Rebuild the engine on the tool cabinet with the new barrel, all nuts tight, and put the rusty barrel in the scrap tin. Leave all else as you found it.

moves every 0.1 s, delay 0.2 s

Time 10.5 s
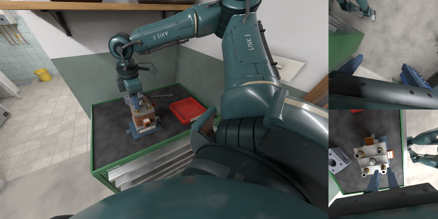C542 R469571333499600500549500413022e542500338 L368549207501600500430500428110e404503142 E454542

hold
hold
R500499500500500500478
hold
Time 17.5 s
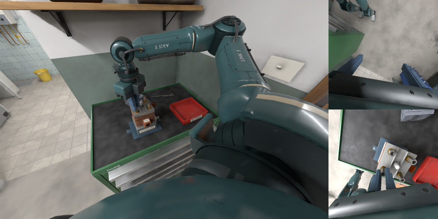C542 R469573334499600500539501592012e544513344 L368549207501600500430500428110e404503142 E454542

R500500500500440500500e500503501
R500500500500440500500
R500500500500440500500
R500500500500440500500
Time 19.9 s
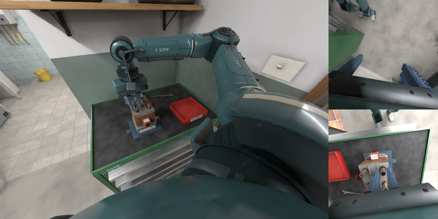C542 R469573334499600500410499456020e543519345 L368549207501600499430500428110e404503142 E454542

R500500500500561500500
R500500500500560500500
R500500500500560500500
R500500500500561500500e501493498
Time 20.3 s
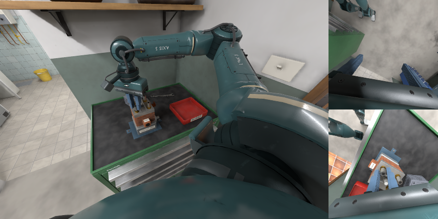C542 R469573334499600500410499543020e544516344 L368549207501600499430500428110e404503142 E454542

R500500500500561500500
R500499500500560500500
R500500500500560500500e500493498
R500500500500560500500
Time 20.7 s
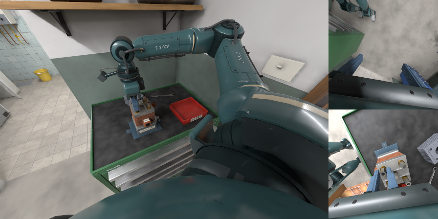C542 R469573333499600500477500597020e544514344 L368549207501600500430500428110e404503142 E454542

R500500500500560500500
R500500500499560500500e500493497
R500500500499561500500
R500500500500561500500
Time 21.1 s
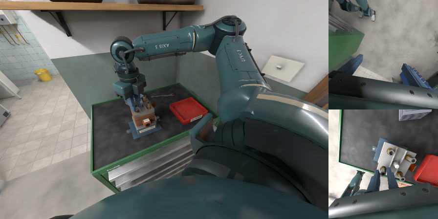C542 R469573334499600500561501579020e544512343 L368549207501600499430500428110e404503142 E454542

R500500500500560500500e499492497
R500500500500552500489
R500500500500511500500
R500500500500466500500
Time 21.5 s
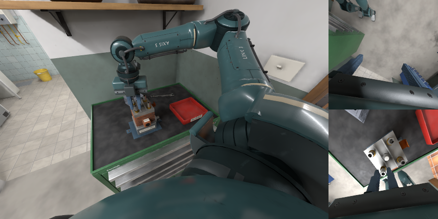C542 R469573333498600500600502501020e544509342 L368549207501600500430500428110e404503142 E454542

R500500500500444500500e500506502
R500500500500439500500
R500500500500439500494
R500500500501440500500e500507503
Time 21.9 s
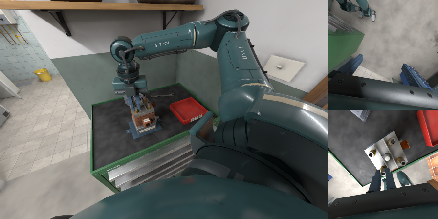C542 R469573333498600500596502526014e544510342 L368549207501600499430500428110e404503142 E454542

R500500500501440500500
R500500500500440500500e501505502
R500500500500440500500
R500500500500439501500e501504501
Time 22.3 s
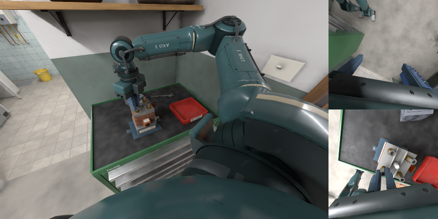C542 R469573333499600500539500592014e544513343 L368549207501600499430500428110e404503142 E454542

R500500500500440501500
R500500500500440501500
R500500500500440501500
R500500500501440501500e500504501
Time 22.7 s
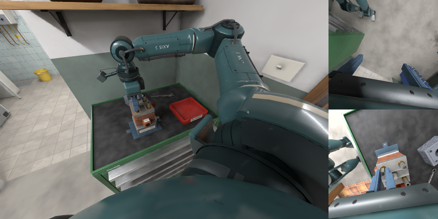C542 R469573333499600500453500588014e544515344 L368549207501600500430500428110e404503142 E454542

R500500500501440501500
R500500500500439500500
R500500500500439500500e500504501
R500500500501440501500
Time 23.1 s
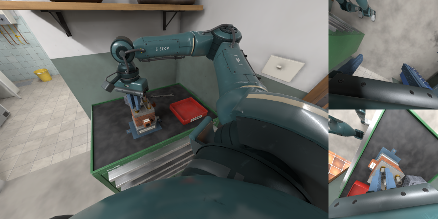C542 R469573333499600500402499519014e544518345 L368549207501600499430500428110e404503142 E454542

R500500500501440501500
R500500500500440500500e500503501
R500500500500440500500
R500500500500443501500
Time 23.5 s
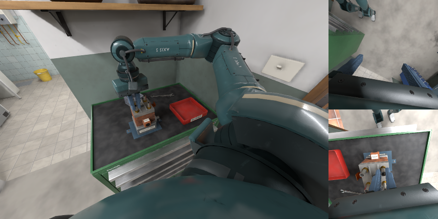C542 R469572333499600500424499435014e544520345 L368549207501600500430500428110e404503142 E454542

R500500500500464500500
hold
hold
R500500500500500500500
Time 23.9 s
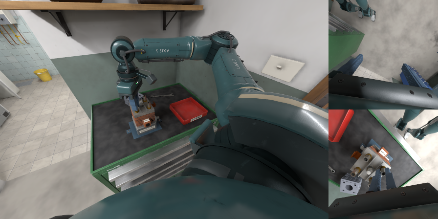C542 R469573333499600500489500401014e543522346 L368549207501600499430500428110e404503141 E454542

hold
R500500500500504500510
R500500500500525500506e501495499
R500500500500547500500
R499499500500558500500
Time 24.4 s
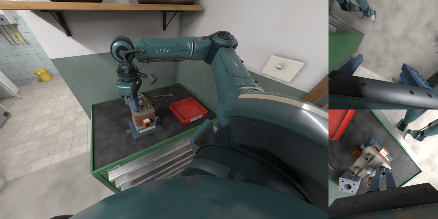C542 R469573334499600500488500401017e543522346 L368549207501600500430500428110e404503142 E454542

R499500500500560500500e500496499
R500500500500560500500
R500500500500560500500e500493498
R500500500499561500500
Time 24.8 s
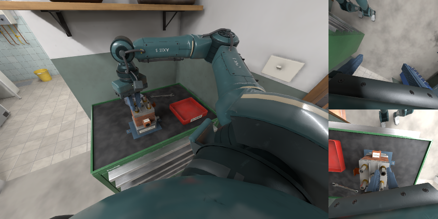C542 R469573334499600500422499438020e543520345 L368549207501600499430500428110e404503142 E454542

R500500500499561500500
R500500500500560500500e501496499
R500500500500560500500
R500500500500560500500e501493498
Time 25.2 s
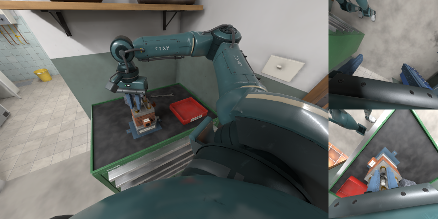C542 R469572334499600500403499523020e544518345 L368549207501600500430500428110e404503142 E454542

R500500500500560500500
R500500500500560500500
R501500500499560500500e501494498
R501500500499561500500
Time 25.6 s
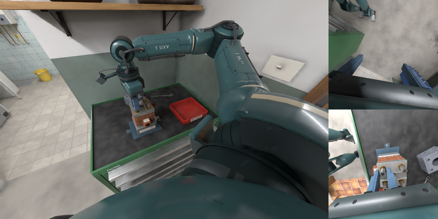C542 R469572334499600500467499594020e544515344 L368549207501600499430500428110e404503142 E454542

R500500500500560500500
R500500500500560500500e499493497
R500500500500560500500
R500499500500560500500
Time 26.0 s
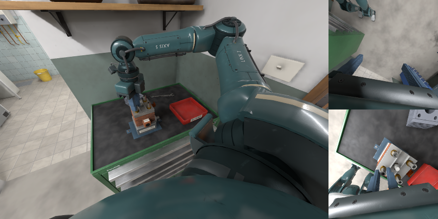C542 R469573334498600500543501590020e544513343 L368549207501600499430500428110e404503142 E454542

R500500500500560500500e499492497
R500500500499561500500
R500500500499561500500
R500500500499560500500e498490496
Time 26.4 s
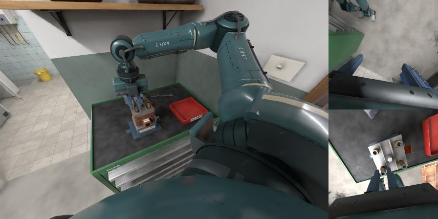C542 R469572334498600500597502523020e544510342 L368549207501600500430500428110e404503142 E454542

R500500500500552499489
R500499500500511500500
R500500500500466500500
R500500500500444500500
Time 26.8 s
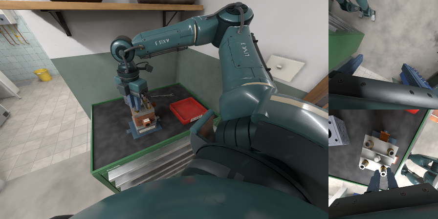C542 R469572333498600500581501442018e543506341 L368549207501600499430500428110e404503142 E454542

R500500500500440500500e501507503
R500500500501439500494
R500500500501439501500
R500500500500440501500e501506502
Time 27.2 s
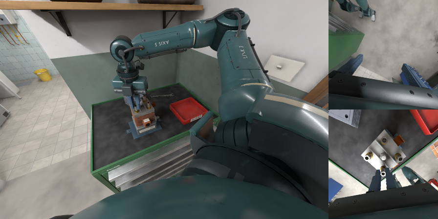C542 R469572333499600500600501504014e543509342 L368549207501600499430500428110e404503142 E454542

R500500500500440500500
R500500500500440500500
R500500500500439501500
R500500500500439501500e500504501
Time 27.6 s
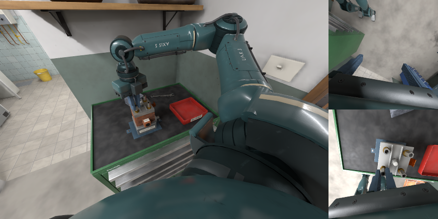C542 R469572333499600500559501581014e544512343 L368549207501600500430500428110e404503142 E454542

R500500500500440501500
R500500500500440501500
R500500500501440500500
R500500500501440501500e500504501
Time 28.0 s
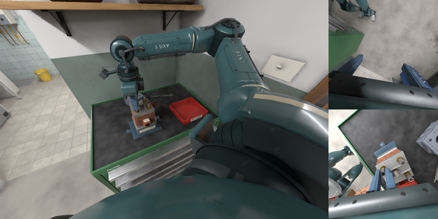C542 R469572333499600500474500597014e544514344 L368549207501600500430500428110e404503142 E454542

R500500500500440501500
R500500500500439500500
R500500500500439500500e500504501
R500499500500440501500
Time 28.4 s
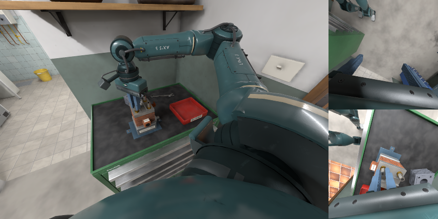C542 R469572333499600500408499540014e544517345 L368549207501600500430500428110e404503142 E454542

R500499500500440501500
R500499500501439500500e499503501
R500499500501440500500
R500498500501440500500
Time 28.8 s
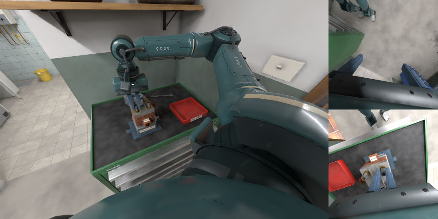C542 R469572333498600500412498453014e544519345 L368549207501600500430500428110e404503142 E454542

R500498500500443500500e499501500
R500499500500464500500
R499499500500487500500
R500500500
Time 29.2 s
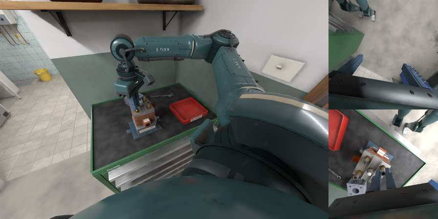C542 R469571334498600500486500401014e544520345 L368549207501600500430500428110e404503142 E454542

hold
R500499500
R499489500500501500500
R498479501500505500500
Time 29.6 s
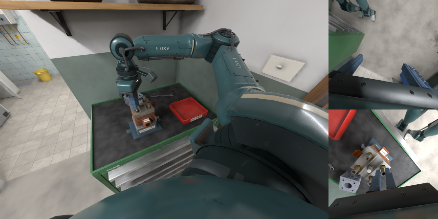C542 R469571334498600500490500400014e544520345 L368549207501600500430500428110e404503142 E454542

R491479503500516500500
R485485506500529500500
R479494508500541500500
R475501510500548500500e477491498
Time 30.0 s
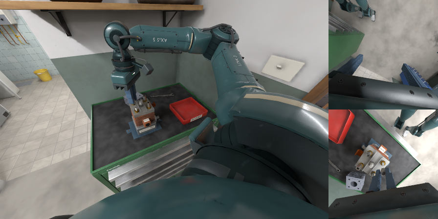C542 R466564334498600500474499403014e542518345 L368549207501600500430500428110e404503142 E454542

R474509510500551500500
R474515510500552500500
R474522511500552500500
R473527511500552500500e475503498
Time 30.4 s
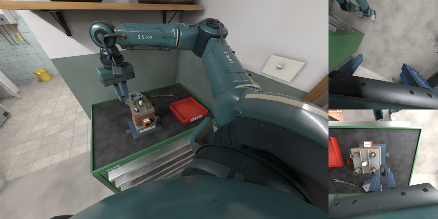C542 R456565339499600500417499444014e532514344 L368549207501600499430500428110e404503142 E454542

R473528510501552501500
R474529510501552501500
R474530510500552500500
R474532511500552500500
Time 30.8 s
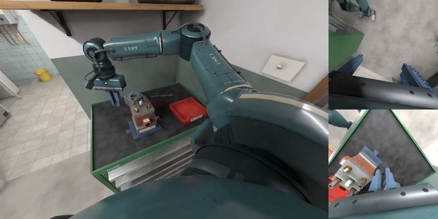C542 R444576343499600500402499518014e521516344 L368549207501600499430500428110e404503142 E454542

R474535510500552501500e471513494
R474537510500552501500e470514492
R475537510500550501500
R477537509501544500500
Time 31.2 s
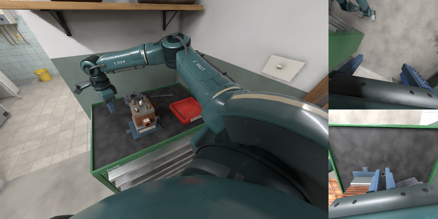C542 R433591348499600500443500582014e509522342 L368549207501600499430500428110e404503142 E454542

R485533506501530500500
R493526502500515501500
R498518501500505501500
R500511501
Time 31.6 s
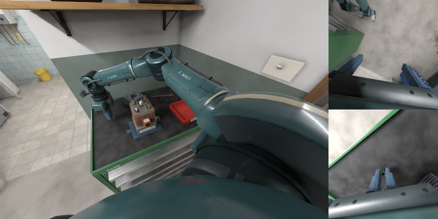C542 R425606351499600500494500600014e497530338 L368549207501600499430500428110e404503142 E454542

R500505500
hold
hold
hold
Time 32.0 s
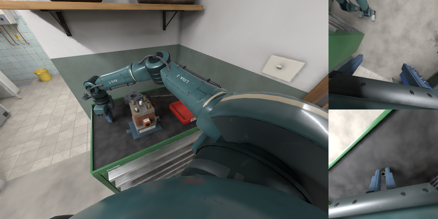C542 R425610351499600500496500600014e496533337 L368549207501600500430500428110e404503142 E454542

R500500500500500500510
R500500500500500500508
hold
hold
hold
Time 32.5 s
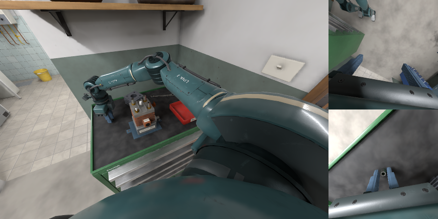C542 R425610351499600500496500600022e496533337 L368549207501600500430500428110e404503142 E454542

hold
R501488500500501500500
R502475500500504500500
R508465501500514500500
R516462500500527500500
R525459501500540500500
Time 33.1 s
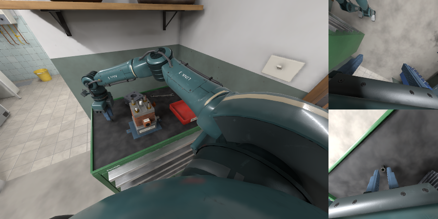C542 R426603351499600500501500600022e497530338 L368549207501600500430500428110e404503142 E454542

R530458501499549500500
R532456501499553500500e533467503
R532456500499554499500
R531457500499553499500
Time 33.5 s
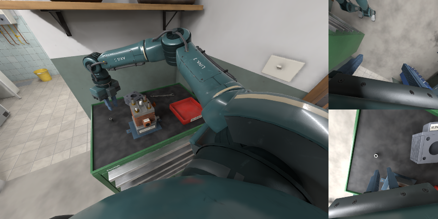C542 R436585351498600500559501581022e508519341 L368549207501600500430500428110e404503142 E454542

R530460501499551500500
R527469501500545500500
R524481501500540499500
R524492501499542499500
